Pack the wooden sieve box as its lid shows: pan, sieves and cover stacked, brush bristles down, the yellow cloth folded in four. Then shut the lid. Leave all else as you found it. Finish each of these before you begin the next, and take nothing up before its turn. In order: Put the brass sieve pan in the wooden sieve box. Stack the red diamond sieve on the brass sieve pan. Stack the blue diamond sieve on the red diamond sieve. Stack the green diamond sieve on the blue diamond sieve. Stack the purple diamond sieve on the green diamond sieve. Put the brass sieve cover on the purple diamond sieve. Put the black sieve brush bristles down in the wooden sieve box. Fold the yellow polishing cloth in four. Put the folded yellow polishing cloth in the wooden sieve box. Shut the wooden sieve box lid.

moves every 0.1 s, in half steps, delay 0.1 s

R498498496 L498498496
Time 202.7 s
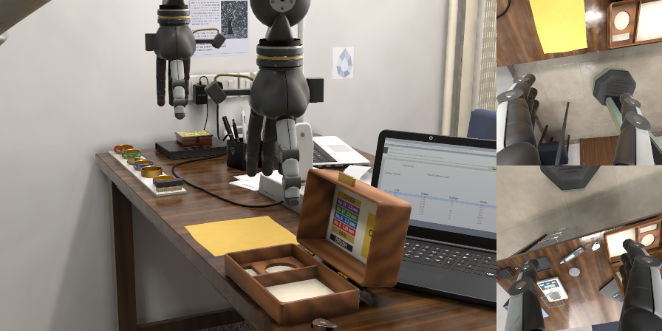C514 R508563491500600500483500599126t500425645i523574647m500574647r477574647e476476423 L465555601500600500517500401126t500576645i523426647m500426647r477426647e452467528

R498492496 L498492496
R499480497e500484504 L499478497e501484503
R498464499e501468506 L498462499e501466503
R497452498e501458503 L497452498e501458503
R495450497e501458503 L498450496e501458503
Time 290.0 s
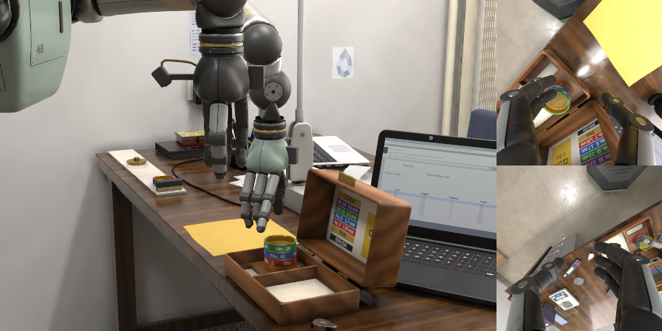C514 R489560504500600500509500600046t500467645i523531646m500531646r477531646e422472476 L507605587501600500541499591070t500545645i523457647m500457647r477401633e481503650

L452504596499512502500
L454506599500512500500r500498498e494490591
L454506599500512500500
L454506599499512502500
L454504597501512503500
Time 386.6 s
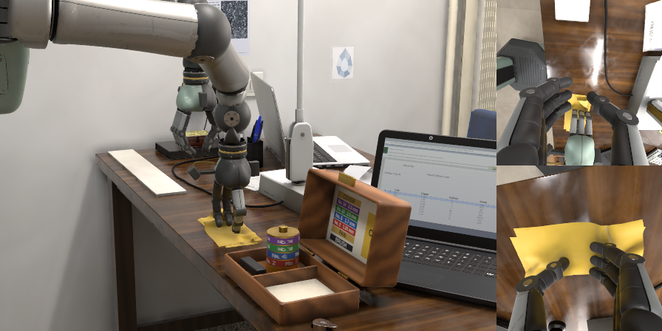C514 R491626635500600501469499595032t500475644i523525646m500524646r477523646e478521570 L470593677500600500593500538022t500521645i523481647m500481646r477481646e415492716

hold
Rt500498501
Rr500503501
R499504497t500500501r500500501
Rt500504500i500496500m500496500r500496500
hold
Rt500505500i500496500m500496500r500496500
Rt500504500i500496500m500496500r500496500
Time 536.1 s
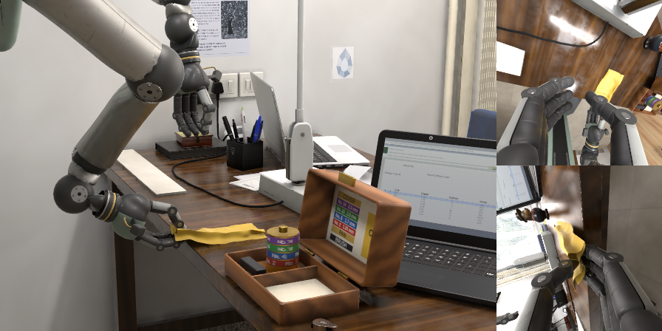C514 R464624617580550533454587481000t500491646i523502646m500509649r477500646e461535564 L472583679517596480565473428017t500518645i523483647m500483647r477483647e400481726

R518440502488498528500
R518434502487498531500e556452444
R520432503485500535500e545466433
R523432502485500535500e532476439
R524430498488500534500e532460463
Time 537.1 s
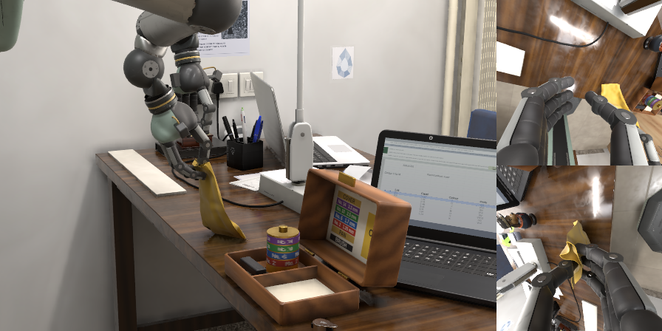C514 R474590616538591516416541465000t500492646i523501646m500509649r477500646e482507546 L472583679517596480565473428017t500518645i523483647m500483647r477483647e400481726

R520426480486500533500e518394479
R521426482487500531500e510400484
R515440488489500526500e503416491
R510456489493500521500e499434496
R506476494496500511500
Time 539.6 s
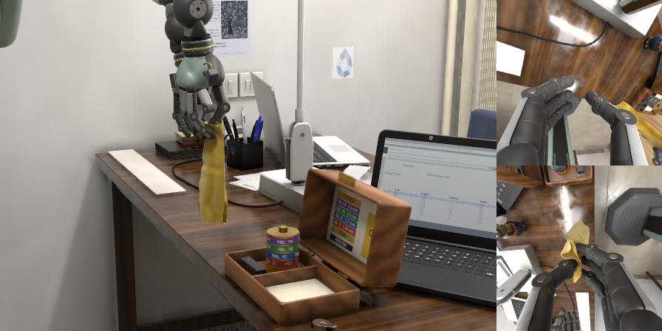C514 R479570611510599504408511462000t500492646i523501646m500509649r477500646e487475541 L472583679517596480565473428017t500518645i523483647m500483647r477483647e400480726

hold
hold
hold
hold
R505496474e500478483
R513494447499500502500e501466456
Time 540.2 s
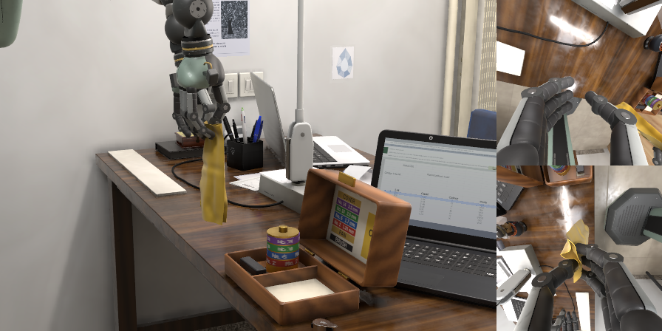C514 R479570611510599504408511462000t500492646i523501646m500509649r477500646e487475541 L472583679517596480565473428017t500518645i523483647m500483647r477483647e400480726

R519492428
R522492421499500504500
R523494417
R525494418
R525494418499498502500
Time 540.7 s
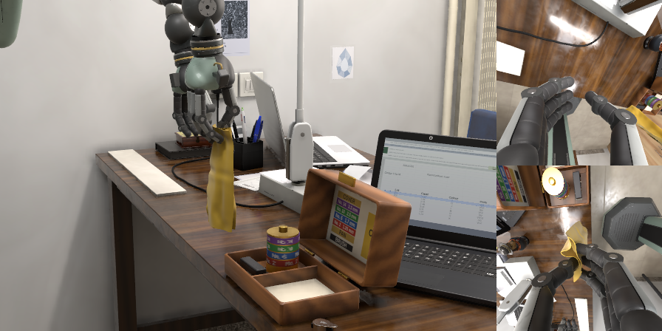C514 R484569594508600503408508462000t500492646i523501646m500509649r477500646e486470524 L472582678518596480565473428017t500518645i523483647m500483647r477483647e400480726

R526494420
R528496421497500501500e482494432
R531498420e479494435
R532498422499500502500e475496434
R533500418
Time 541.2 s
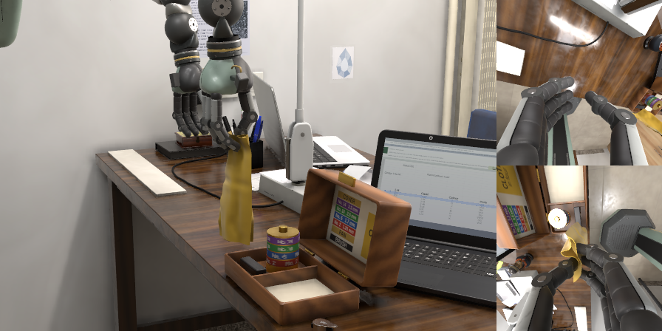C514 R492568572506600503408507461000t500492646i523501646m500509649r477500646e481469503 L472582679518596480565473428017t500518645i523483647m500483647r477483647e400480726

R535500421
R533500420498500499500
R532500422
R534500423497500501500
R534504436
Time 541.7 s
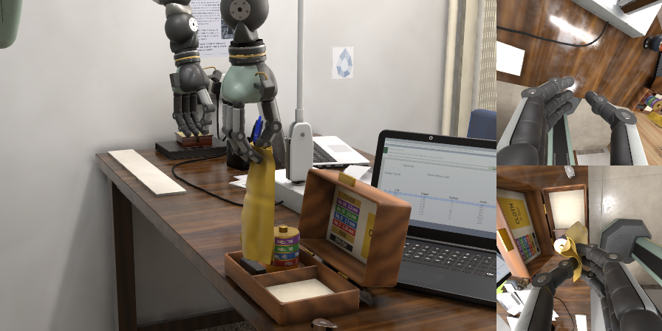C514 R501568551505600503408506461000t500492646i523501646m500509649r477500646e473470485 L472582678518596480565473428017t500518645i523483647m500483647r477483647e400480726

R535508449e489500483
R536512464499502502500
R536514477
R528522487497500501500
R520528492
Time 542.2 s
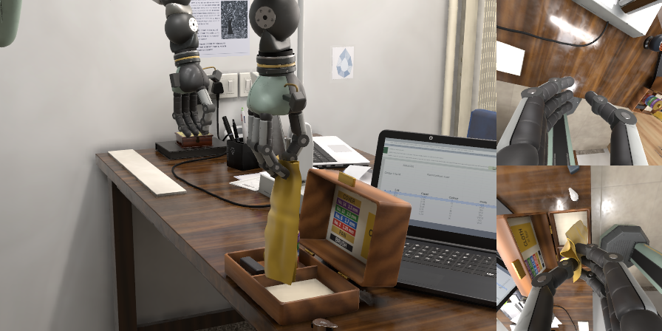C514 R511571538503600502408504462000t500492646i523501646m500509649r477500646e470471481 L472582678517596480565474428017t500518645i523483647m500483647r477483647e400480725

R510530497
R504528499
R500516500
hold
hold
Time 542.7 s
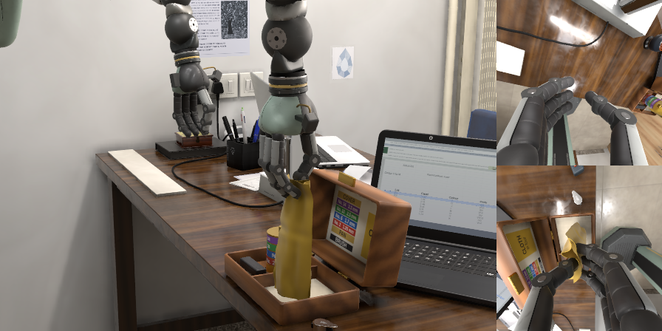C514 R515579537503600501408503462000t500492646i523501646m500509649r477500646e472474483 L472582678517596480565474428017t500518645i523483647m500483647r477483647e400480726

hold
hold
hold
R497498501502500501500
L498498499
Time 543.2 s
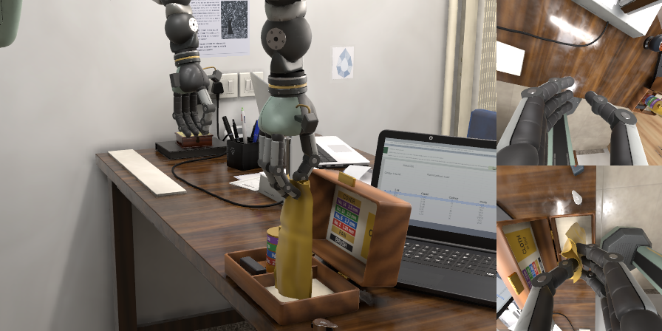C514 R515579537503600501408503462000t500492646i523501646m500509649r477500646e472474483 L472582678517596480565473428017t500518645i523483647m500483647r477483647e400480726

R496498501
hold
hold
hold
hold
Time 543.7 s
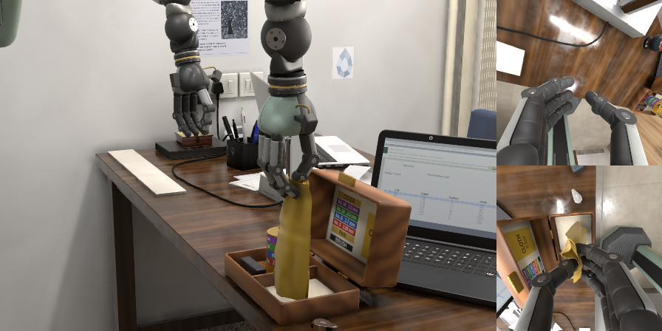C514 R514579537503600502408503462000t500492646i523501646m500509649r477500646e472475483 L472582678517596480565473428017t500518645i523483647m500483647r477483647e400480726

hold
hold
hold
hold
R491508501
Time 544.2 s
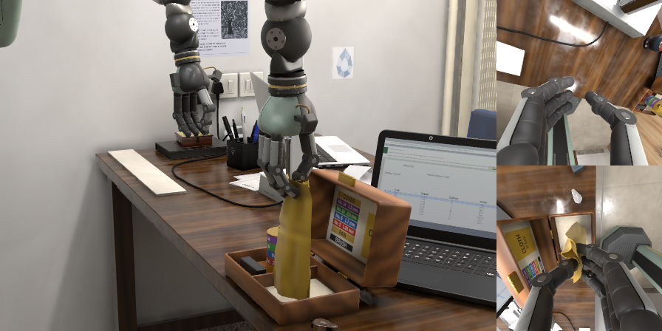C514 R514579537503600502408503462000t500492646i523501646m500509649r477500646e472475483 L472582678517596480565473428017t500518645i523483647m500483647r477483647e400480726

R487518502
R494524504501500498500
R510524508
R520526509501500496500
R524526511501500496500
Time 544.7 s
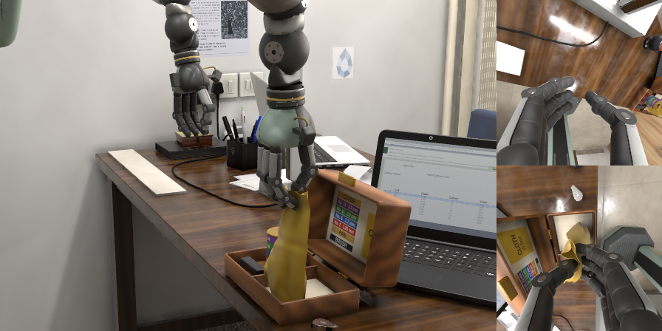C514 R515584539504600502408504462000t500492646i523501646m500509649r477500646e473477484 L472582678518596480565473428017t500518645i523483647m500483647r477483647e400480726

R524526511502500494500
R526526511502500494500
R526526511502500494500
R524526511502500494500
R524530511503500492500
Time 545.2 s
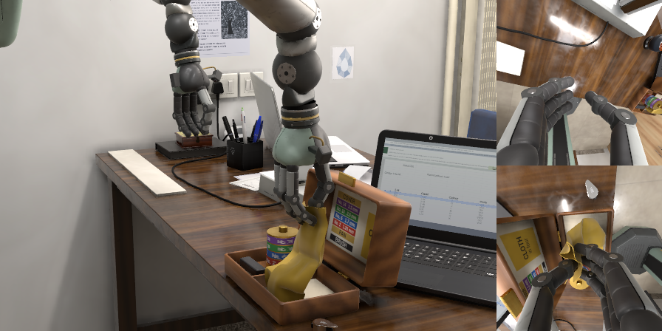C514 R522592542508600504408509462000t500492646i523501646m500509649r477500646e476481489 L472582678517596480565473428017t500518645i523483647m500483647r477483647e400480726

R523530513503500491500
R522530510506500489500
R520530509506500489500
R519530507503500491500
R516526508503500492500
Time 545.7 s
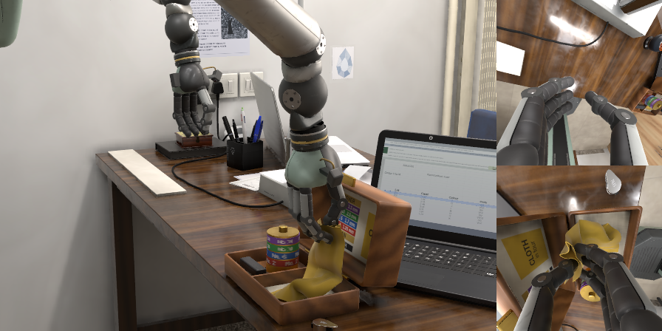C514 R529601545516598507409517462000t500492646i523501646m500509649r477500646e477486492 L472582678517596480565473428017t500518645i523483647m500483647r477483647e400480726

R509516503502500494500
R502502501
hold
hold
hold
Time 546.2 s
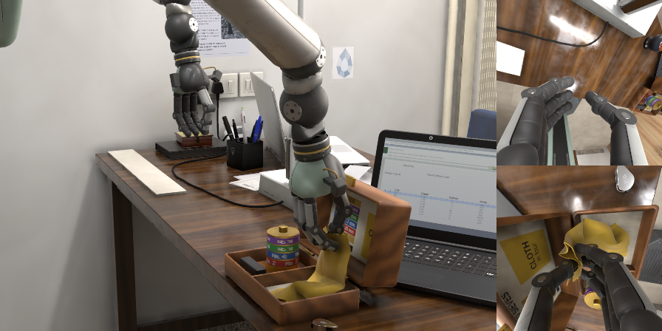C514 R531604545519598508410521462000t500492646i523501646m500509649r477500646e478489493 L472582678517596480565473428017t500518645i523483647m500483647r477483647e400480726

hold
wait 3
R492480497499500502500
R489462496498500506500
R487454495497500508500
R485454495497500508500
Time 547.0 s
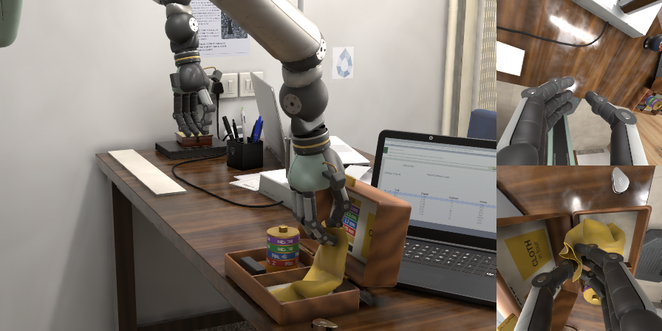C514 R530600545517598508409519462000t500492646i523501646m500509649r477500646e477487492 L472582678517596480565473428017t500518645i523483647m500483647r477483647e400480726

R481456493495500507500
R476458491495500509500
R471460487497500509500
R467464486497500509500
R462466487497500509500
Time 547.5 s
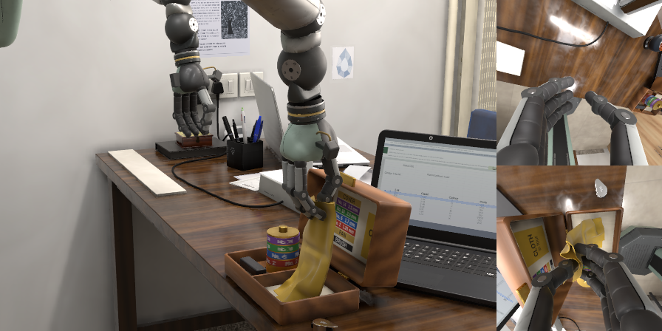C514 R525589543510599505408511462000t500492646i523501646m500509649r477500646e476481489 L472582679517596480565473428017t500518645i523483647m500483647r477483647e400480726

R463468485495500509500
R463476485495500509500
R463482485
R463486485499500504500
R464490487499500504500e493490491
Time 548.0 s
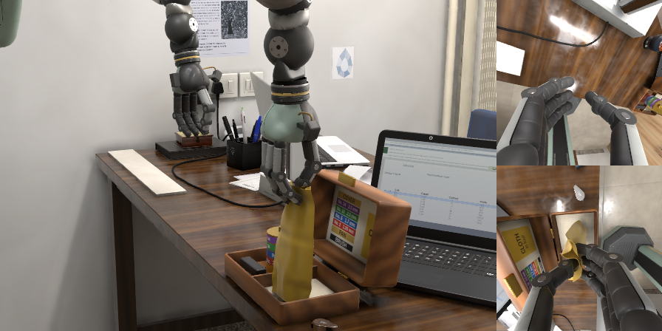C514 R515581539503600501408503462000t500492646i523501646m500509649r477500646e473477485 L472582679517596480565473428017t500518645i523483647m500483647r477483647e400480726

R465494485499500504500
R470494489499500504500
R481496493
hold
R498498499
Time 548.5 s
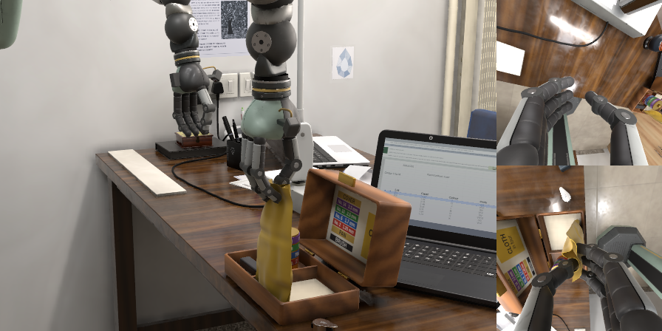C514 R507580536500600500408500462000t500492646i523501646m500509649r477500646e470476481 L472582678518596480565473428017t500518645i523483647m500483647r477483647e400480726

hold
hold
hold
hold
hold
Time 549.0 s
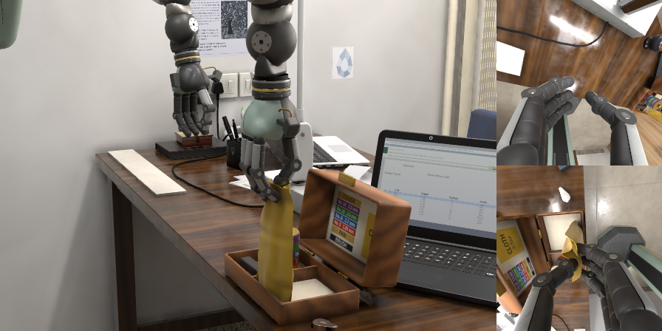C514 R507580536500600500408500462000t500492646i523501646m500509649r477500646e470476481 L472582678517596480565473428017t500518645i523483647m500483647r477483647e400480726

hold
hold
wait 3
R499510502
R503520503
R513518507501500498500
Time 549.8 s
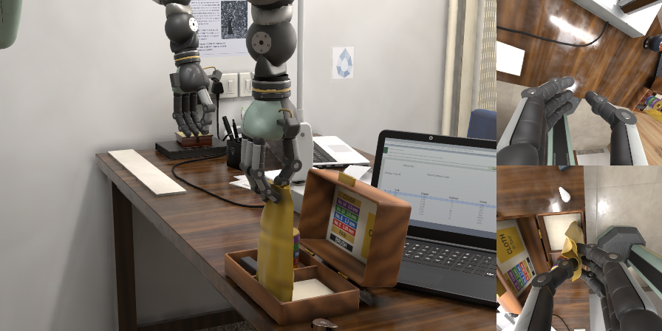C514 R507581536500600500408500462000t500492646i523501646m500509649r477500646e471476481 L472582678517596480565473428017t500518645i523483647m500483647r477483647e400480726

R519512511
R527508514501500496500
R533504516502500494500
R535504515503500492500
R534506517505500491500
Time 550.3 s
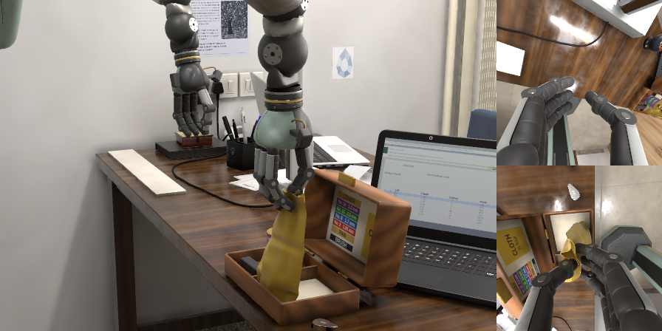C514 R514584539502600501408503462000t500492646i523501646m500509649r477500646e474478485 L472582678517596480565474428017t500518645i523483647m500483647r477483647e400480726

R533508516506500489500
R533510516505500487500
R535514515505500485500
R533516514506500483500
R529518513508500484500
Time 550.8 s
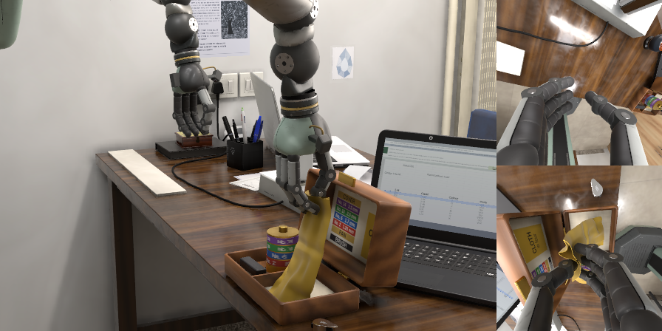C514 R524588544512599505408513462000t500492646i523501646m500509649r477500646e475481488 L472582678517596480565473428017t500518645i523483647m500483647r477483647e400480726

R524522511507500486500
R516528508504500489500
R511534506503500492500e506514513
R503536503
R500536500
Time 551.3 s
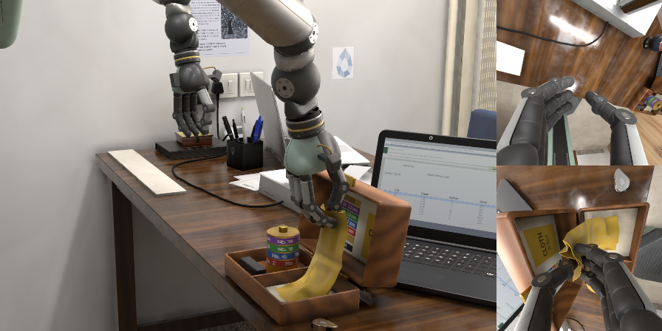C514 R530595547523597510411525463000t500492646i523501646m500509649r477500646e476485489 L472582678517596480565474428017t500518645i523483647m500483647r477483647e400480726

R494536498499500502500
R494530498
R496516499
R496506499
R497498501500500500500
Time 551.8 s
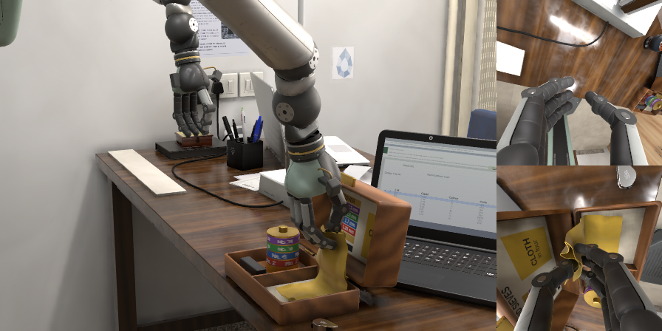C514 R530604546523597510410524463000t500492646i523501646m500509649r477500646e476489491 L472582678517596480565474428017t500518645i523483647m500483647r477483647e400479725

hold
hold
R498498499
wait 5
R492498497497500508500
R487500495495500513500
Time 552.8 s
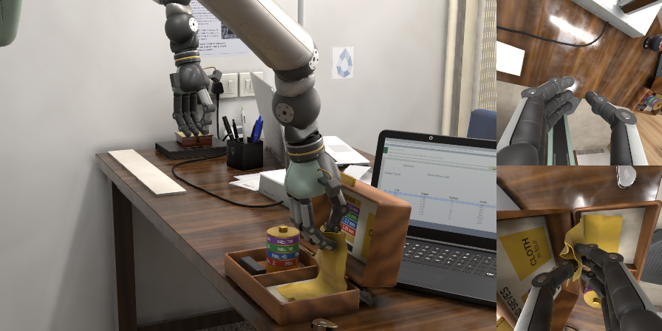C514 R530604547522597509410524463000t500492646i523501646m500509649r477500646e477489491 L472582678517596480565473428017t500518645i523483647m500483647r477483647e400479725

R483500494491500518500
R481500493490500522500
R483500494491500518500
R487500495493500513500
R491500497497500508500
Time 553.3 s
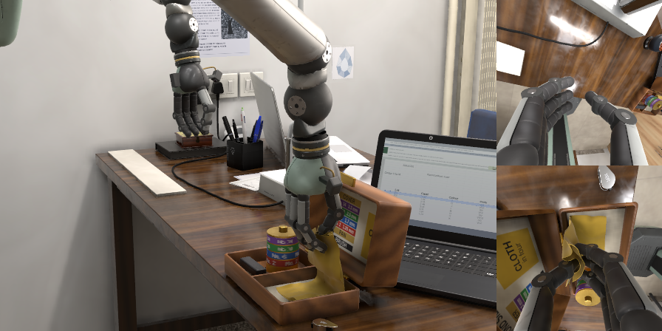C514 R526604545507600503408507462000t500492646i523501646m500509649r477500646e480489498 L472582679517596480565473428017t500518645i523483647m500483647r477483647e400479725

R497498497499500504500
hold
R498498499
hold
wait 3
R489510494503500492500
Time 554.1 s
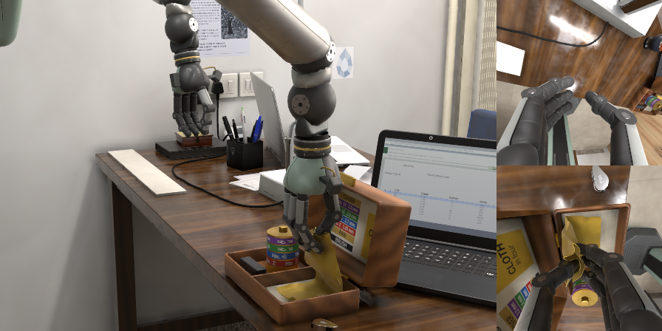C514 R525604545503600501408503462000t500492646i523501646m500509649r477500646e480489500 L472582679517596480565473428017t500518645i523483647m500483647r477483647e400479726

R482522491505500485500
R477528487509500482500
R477528487509500482500
R479530488507500487500
R483532490505500493500
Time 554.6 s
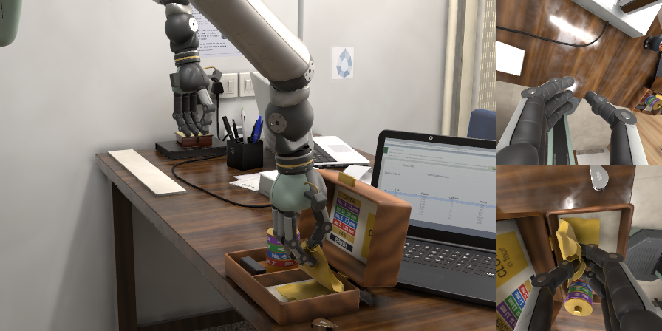C514 R521610542515599506409516462000t500492646i523501646m500509649r477500646e476492491 L472582678517596480565473428017t500518645i523483647m500483647r477483647e400479726

R486534491501500498500
R489532494499500502500
R491528497498500506500
R495522496497500508500
R497510497498500506500
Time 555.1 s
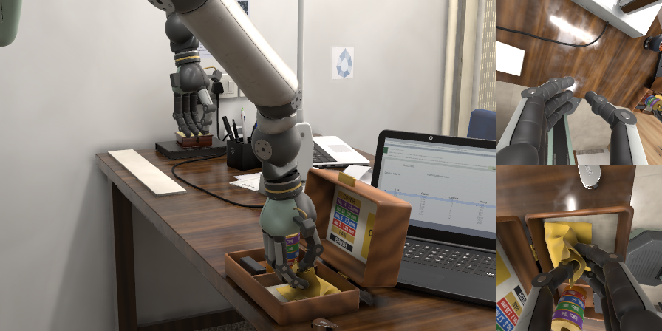C514 R518619541515599507409517462000t500492646i523501646m500509649r477500646e475497490 L472582678517596480565473428017t500518645i523483647m500483647r477483647e400479725

hold
R498498499
hold
hold
R496496499503500492500
R494492498505500485500e488494474
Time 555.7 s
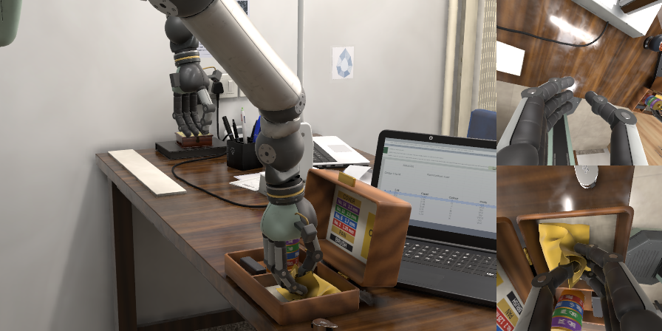C514 R518621540513599506409514462000t500492646i523501646m500509649r477500646e475498492 L472582678517596480565473428017t500518645i523483647m500483647r477483647e400479726

R491490497508500477500e481494464
R491488497513500471500
R487488495514500467500
R487488495514500467500
R489490496516500467500
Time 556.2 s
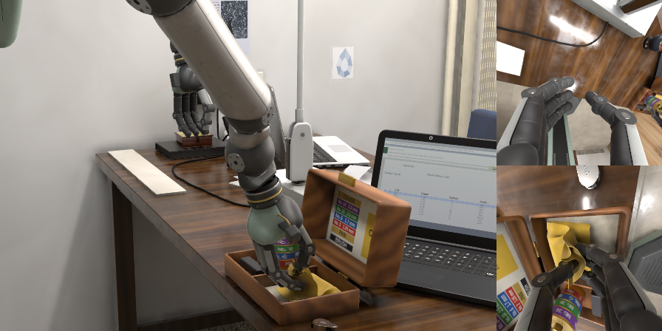C514 R516618540537592515416540464000t500492646i523501646m500509649r477500646e466497478 L472582678518596480565473428017t500518645i523483647m500483647r477483647e400480726

R489492496516500467500e455524459
R491492497513500469500e459528466
R489492494513500469500e469526478
R492492497511500474500e481522489
R493496495509500482500e485522495
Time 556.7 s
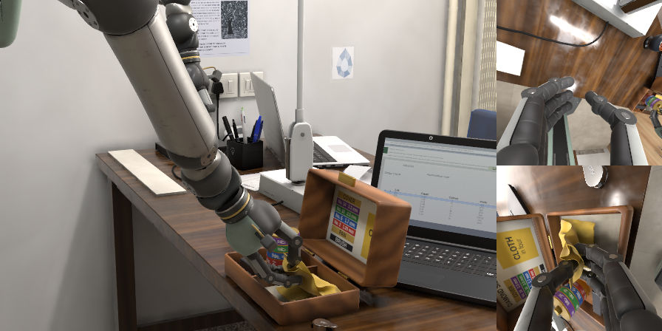C514 R515616539559577525429564470000t500492646i523501646m500509649r477500646e458502471 L472582678517596480565474428017t500518645i523483647m500483647r477483647e400480726

Re492514499
R498498499501500496500
hold
R497498501501500498500
hold
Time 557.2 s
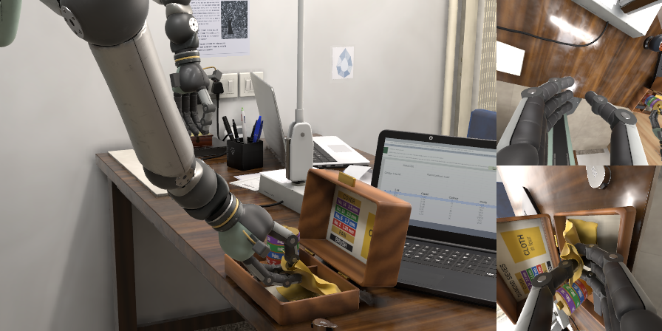C514 R514615539565571527435570473000t500492646i523501646m500509649r477500646e456505470 L472582678517596480565474428017t500518645i523483647m500483647r477483647e400480725

hold
hold
R498500499
hold
R498498499t500504498i500502500m500494497r500503500
R498496499t500500498i500506500m500498497r500507500
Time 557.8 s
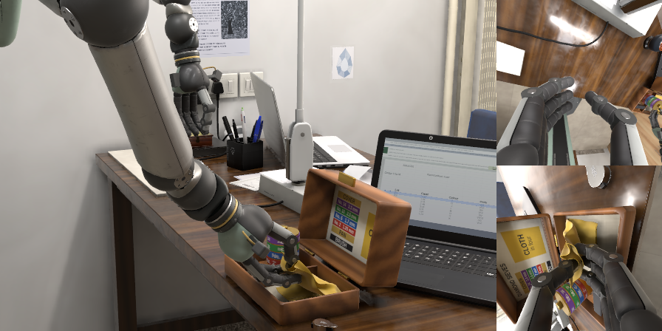C514 R514615539565571528435571473000t500492646i523501646m500509649r477500646e456505470 L472582678517596480565474428017t500518645i523483647m500483647r477483647e400480725

Rt500497499i500508501m500501498r500509501
Rt500496499i500507501r500508501
Rm500501499
hold
Rt500499500
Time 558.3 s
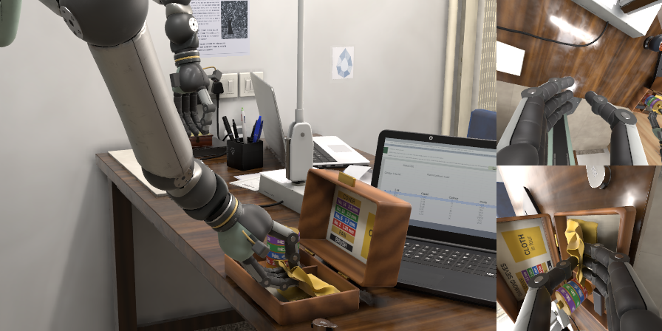C514 R514615539565571528435571473003t500489645i523509647m500510647r477509647e456505470 L472582678517596480565473428017t500518645i523483647m500483647r477483647e400480725

Rt500499500i500502500m500501500r500502500
R498496499t500498500i500502500m500502500
hold
R497494501t500497500i500503500m500503500r500503500
R497494501t500499500i500502500m500501501r500502500
R500494500t500496500i500504500m500504501r500504500
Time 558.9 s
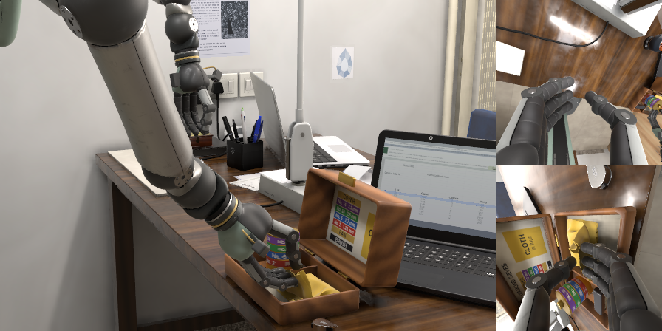C514 R514615539565571528435571473008t500486645i523512647m500512646r477512647e455505470 L472582678517596480565474428017t500518645i523483647m500483647r477483647e400480725

R496494499m500503500
R485488495
R474480489499500502500
R477478487498500506500m500501500
R485478495497500509500
